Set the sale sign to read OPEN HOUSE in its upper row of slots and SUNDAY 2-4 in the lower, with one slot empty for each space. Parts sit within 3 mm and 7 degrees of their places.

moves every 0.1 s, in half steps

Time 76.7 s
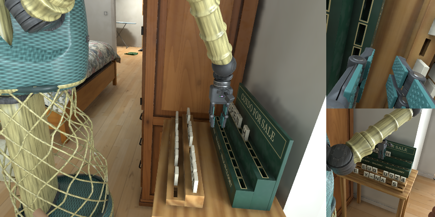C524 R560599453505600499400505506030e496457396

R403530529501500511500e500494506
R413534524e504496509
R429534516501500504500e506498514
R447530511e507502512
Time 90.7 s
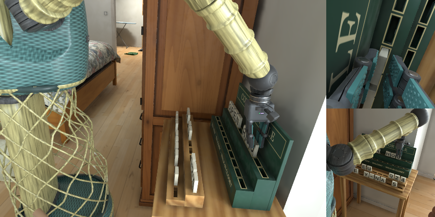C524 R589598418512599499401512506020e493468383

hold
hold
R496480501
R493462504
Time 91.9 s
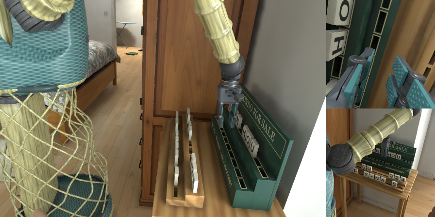C524 R569596451508600499401509506030e496456396

R445516595501500504500e524482563
R445516595501500504500e524486565
R446516593501500504500e524492565
R445518595501500504500e523494566
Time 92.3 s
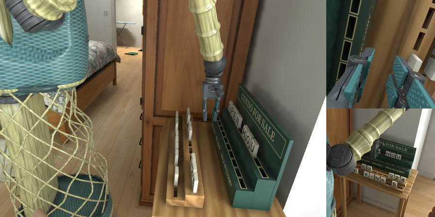C524 R557600472506600499400506506030e501452411

R447518595501500504500e524496571
R448518594501500504500e522498572
R448516594501500504500e521500576
R446516593501500504500e518500578
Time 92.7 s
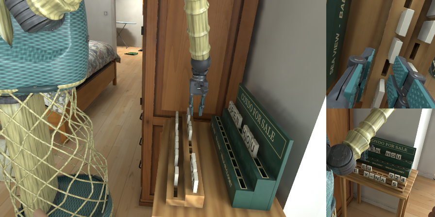C524 R545604493503600499400503506030e506452428

R445516595501500504500e518502579
R446518591501500504500e514506576
R447522575e512508572
R450526555e508506562
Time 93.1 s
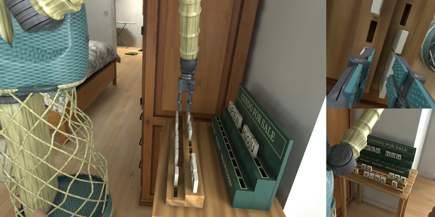C524 R533609511501600499400501506030e510452446

R458526532e506506547
R468524512e504506532
R482514504e502504515
Re500500500
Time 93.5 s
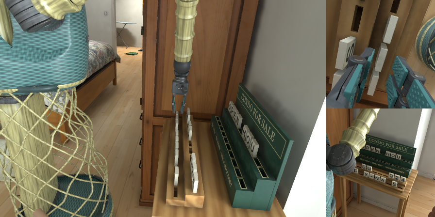C524 R528613514501600499400501506030e511453454

Re500502500
hold
R500500500
hold
R501500498
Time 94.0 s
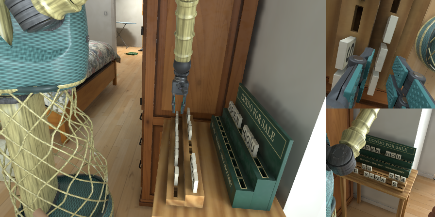C524 R528613514501600500400501506030e511453454

R501502498
hold
R500500500
hold
hold
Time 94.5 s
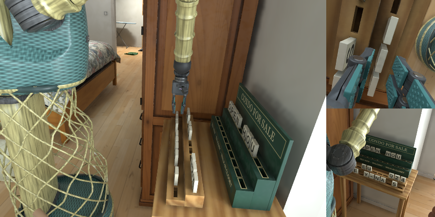C524 R528613513501600500400501506030e511453454

R500530500e509522513
R498556501501498502492e516540523
R498550501e513534520
R500528500500500500500e506520514
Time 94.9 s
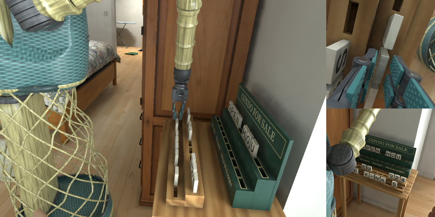C524 R528623513499600500400499505022e513460457

R500512500e503506505
Re501502502
hold
R500500500500500500487
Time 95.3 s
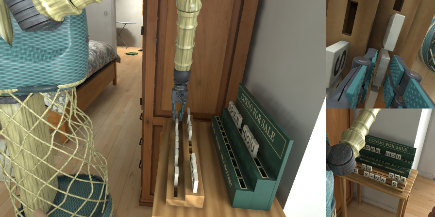C524 R528624513500600500400500505022e514461458

hold
hold
hold
R499496502
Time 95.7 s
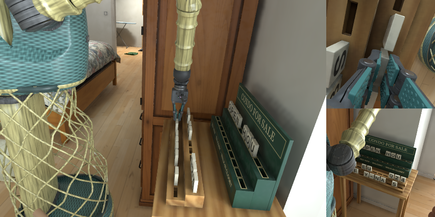C524 R528624513500600500400500505012e514461458

R499480502500500500497
R500458500500500500504
R502436501
R506418500
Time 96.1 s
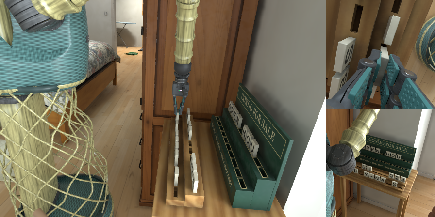C524 R528613513500600500400500505011e511455454

R511410491
R517410476500500500500e469446438
R525434447e472460428
R534460422501500498500
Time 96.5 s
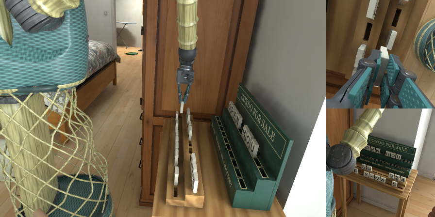C524 R532596505501600500400501505011e505444440

R538482407503500497500
R538492400
R535494402501502496500e477502417
R535494402e473500422
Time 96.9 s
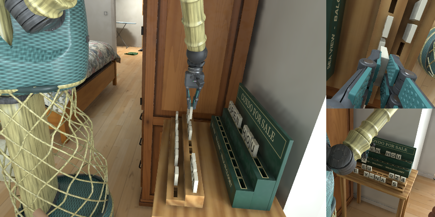C524 R541594483503600503400503506011e500444419

R535492404501500496500e472506420
R536494404501500496500e470510419
R537494402501500496500e470512421
R535494402501500496500e467514423
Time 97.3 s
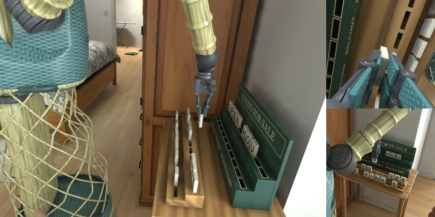C524 R549592461505600504400505506011e493446400

R536492404501500496500e464516426
R535494404501500496500e464520428
R536494404501500496500e465522432
R536492404501500496500e465524437
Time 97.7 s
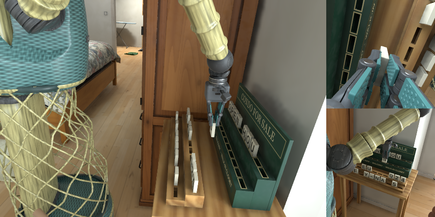C524 R557591439508600506400508506011e485451384

R537494402501500496500e463526438
R535492404501502496500e464526442
R535494404501502496500e467528447
R538494405501500496500e471530453
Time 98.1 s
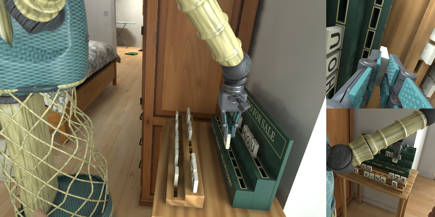C524 R565590417510599507401510507011e477457370

R550498414501500496500
R564502426
R571508451499500496500
R571512476
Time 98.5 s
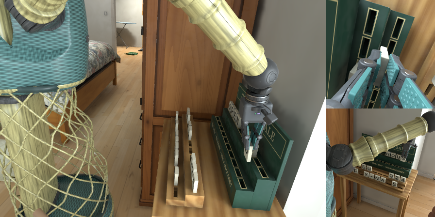C524 R579591403512599508401511507011e477466366

R557510495
R541506503
R522502504
hold
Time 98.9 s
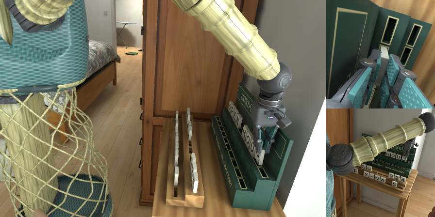C524 R587593402513599508401512507011e483470370

hold
hold
hold
R499498502
R499496504
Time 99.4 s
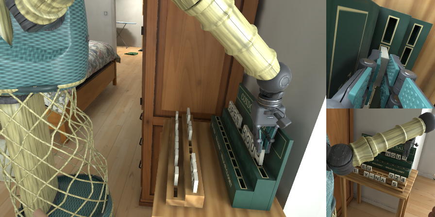C524 R587592402513599508401512507011e483470370

hold
hold
hold
R499500502
R499504504
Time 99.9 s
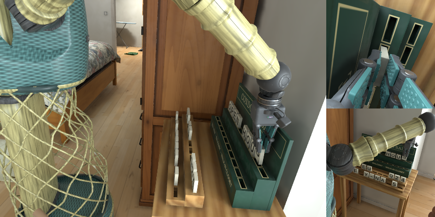C524 R587592403513599508401512507011e483470370

R498508506
R498508506
R499506504
R500506500
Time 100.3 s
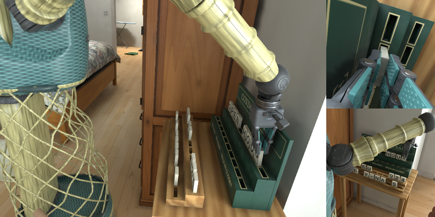C524 R587594403513599508401512507011e484471370

R499504498
R500504500496500501500
R501504504494500500500e516488523
R502506507491500502500e517486528
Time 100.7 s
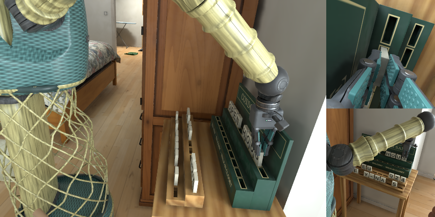C524 R587596403512599505401512506011e485470372

R504506509490500499500
R504506507492500500500
R505506505494500498500
R503508503498500499510
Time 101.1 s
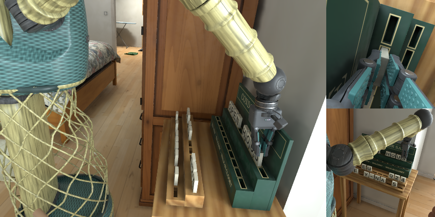C524 R587598404511599499401511506012e489469377

R501506502498500499508
hold
R499498502501500498500
hold
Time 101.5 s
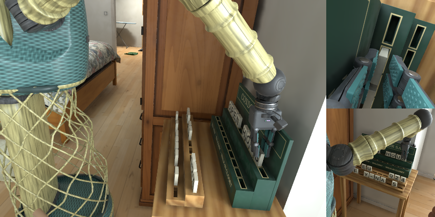C524 R588598405512599499401512506020e489469378

hold
hold
hold
hold
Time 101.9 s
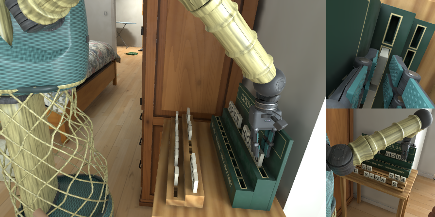C524 R588598405512599499401512506020e489469378

R496482501
R493464504
R486462521
R476470541500500500510
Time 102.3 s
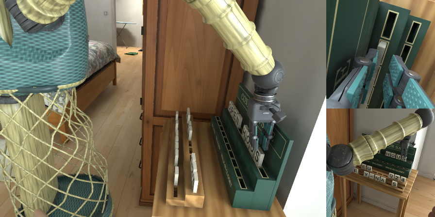C524 R585592407512599499401512506020e487465377

R465490567499500502500
R458506584501500504500e515470535
R454514591500500506500e522476541
R454514591500500506500e522480541
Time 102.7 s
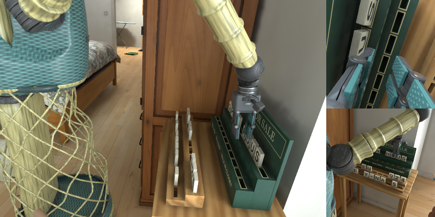C524 R576593426509600499401509506030e489459383

R453516589
R453514589501500504500
R454514591500500506500
R454514591500500506500
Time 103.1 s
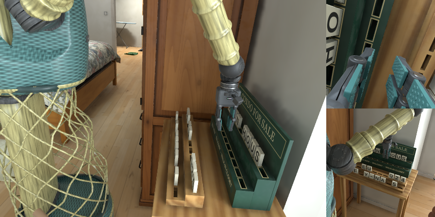C524 R566597445506600499400506506030e494455394

R454514591501500504500e524488556
R454514591501500504500e525488561
R454514591501500504500e525492561
R455514589503500505500e525496561
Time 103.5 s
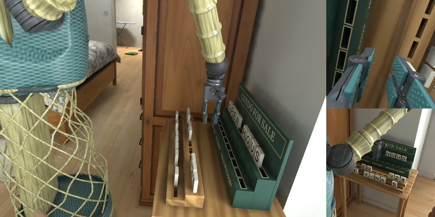C524 R556600466503600499400503506030e500453407

R455516589503500505500
R454516587501500504500
R453522572
R456524554
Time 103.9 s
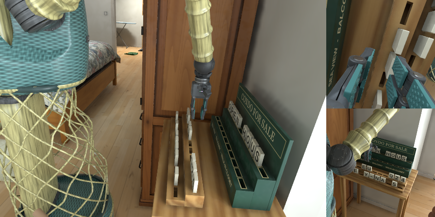C524 R546605483500600500400501506030e505452422

R461524529
R470522511
R483514502501500502500
hold
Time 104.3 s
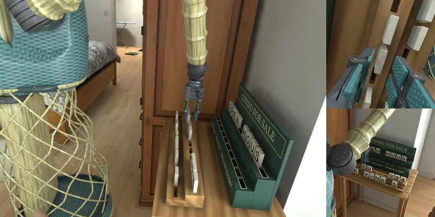C524 R541609485500600500400500506030e507453427

R500500500
hold
R499502502
R500520500e507508519
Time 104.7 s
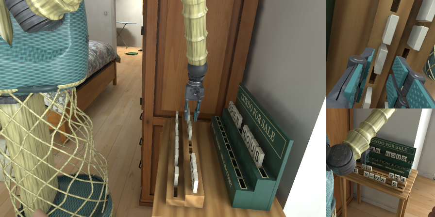C524 R541610486500600500400500506030e507453426

R500540500498498499492e515520527
R499538502e514524516
R499526502e509516511
R498512499e504506507
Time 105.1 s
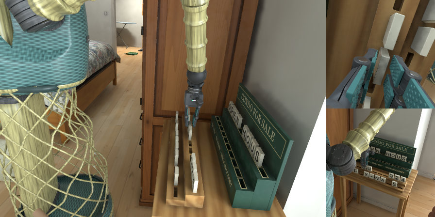C524 R541617486500600499400500505022e510458431

hold
hold
R500500500500500500487
R500500500
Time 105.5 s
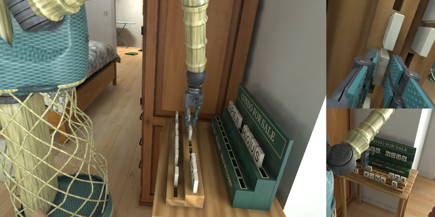C524 R541617485500600500400500505013e510458431

hold
hold
R499496502
R499478502500502500497
R502458501500502500504
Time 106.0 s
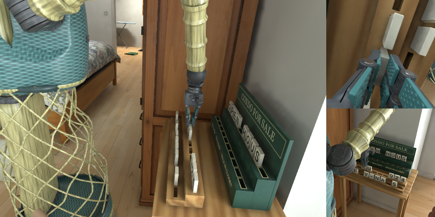C524 R541615486500600499400500506012e509456430

R508436500
R516426494e473458464
R526426474502500499500e467462447
R533436449
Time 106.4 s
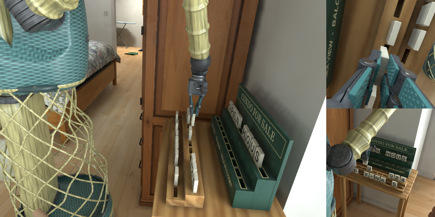C524 R544600483501600500400501506011e503448422

R532460422502500499500
R528482406501500496500
R525492401501500496500e467502425
R525492401501500496500e465504424
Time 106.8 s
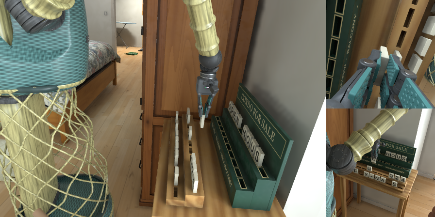C524 R551594463503600502400502506011e495447403

R523492401501500496500e463510424
R523492401501500496500e462512425
R525492401501500496500e460516427
R525492401501500496500e459518431
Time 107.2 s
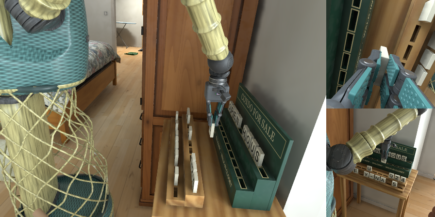C524 R556592441505600504400505506011e487451386

R525492401501500496500e460520435
R525490401502500494500e459522437
R525492401502500494500e459524439
R525492401501502496500e461526446
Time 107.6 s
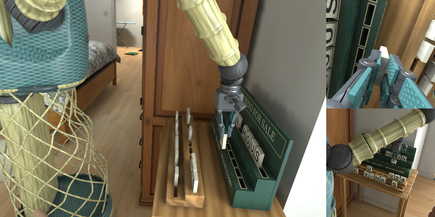C524 R562591419509599506401508506011e477456371

R527492402501502496500e462526450
R528492404501500496500e465530453
R541494412501500496500e480532468
R555500422501500496500e500538484
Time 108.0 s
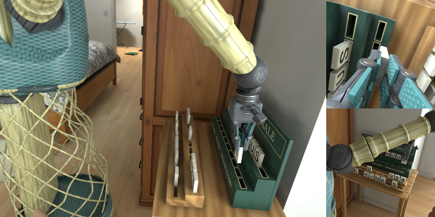C524 R569589397511599507401511507011e470463361

R566506448501500496500e522534504
R569510473
R558510493
R541506503
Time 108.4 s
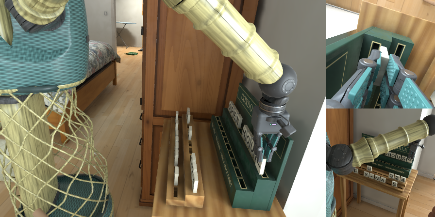C524 R583592389512599508401511507011e477470364

R519502505
R505500504
R499498502
hold
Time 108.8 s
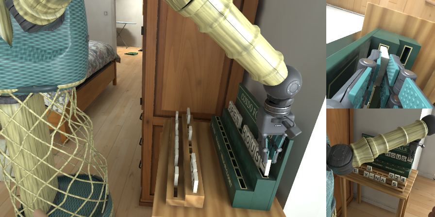C524 R586592389513599508401512507011e478471365

hold
R499502504
R500506506
R500508506
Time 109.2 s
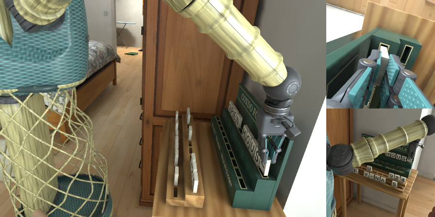C524 R586593390513599508401512507011e479472365

R499508504
R498506501
R499504498
R501504498498500499500
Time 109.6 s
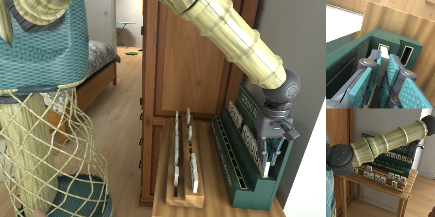C524 R586595389513599508401512507011e479473365

R501504502494500498500
R502504507492500500500
R504504507492500500500
R504506507492500500500
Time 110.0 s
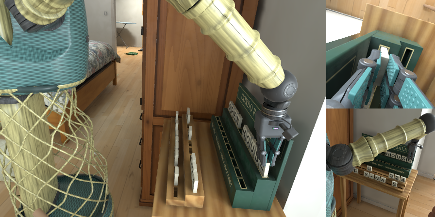C524 R586596390512599502401512506012e482471369

R505508505494500500500
R503508505494500498510
R503506503497500497508
R501502502
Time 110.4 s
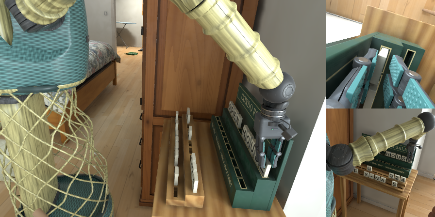C524 R587598391512599499401512506020e484471371

hold
R498500501500500500500
hold
hold
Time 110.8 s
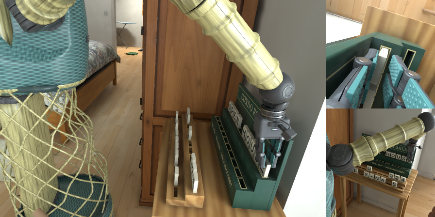C524 R587598391512599499401512506020e484471371

hold
hold
R498480501
R495462505
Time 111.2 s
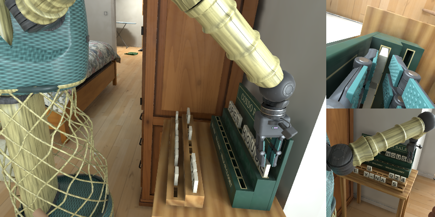C524 R587595391512599499401512506020e484470371

R487460524
R479472546499500502510e498466514
R476488572e509466527
R473502592499500502500e519472536
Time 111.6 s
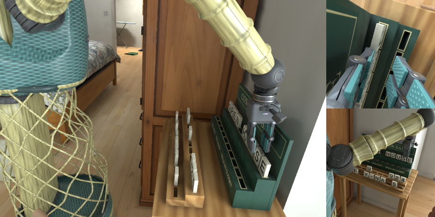C524 R582591403512599499401512506030e483463374

R469510599501500504500e524476542
R467510599501500504500
R469510599
R469510597501500504500
